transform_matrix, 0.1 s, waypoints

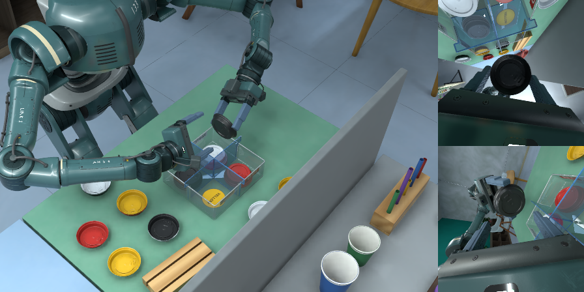R 454 -32 976, -1 97 -22, 52 -19 -84, 92. L 475 35 976, 18 -87 -46, 86 -9 51, 83. Base. Camera 1116 -802 2072, -41 52 -75, 76 65 3
right matrix: 0.857 0.516 -0.015 0.454 0.128 -0.185 0.974 -0.032 0.500 -0.836 -0.225 0.976; gripper: 0.092
left matrix: 0.485 0.856 0.177 0.475 0.483 -0.094 -0.870 0.035 -0.729 0.508 -0.459 0.976; gripper: 0.083
base: 0.000 0.000 0.000

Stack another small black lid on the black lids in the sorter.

right matrix: 0.867 0.499 0.001 0.458 0.010 -0.019 1.000 -0.045 0.499 -0.867 -0.022 0.988
left matrix: 0.465 0.865 0.186 0.456 0.382 -0.006 -0.924 0.007 -0.798 0.501 -0.333 0.991; gripper: 0.080
